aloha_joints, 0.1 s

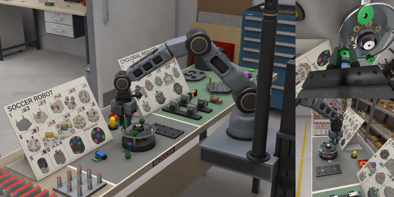R joints -33 35 88 0 57 116, 487 279 95, 0 0 -100, -99 -11 0, 22. Torso joints 490. Base. Camera -544 1677 899, 51 -78 -37, -84 -54 -2
[-0.577, 0.616, 1.540, 0.002, 0.989, 2.033, 0.24, 0.490, 0.000, 0.000, 0.000]

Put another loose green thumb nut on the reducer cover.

[-0.579, 0.618, 1.541, -0.001, 0.987, 2.549, 0.19, 0.490, 0.000, 0.000, 0.000]
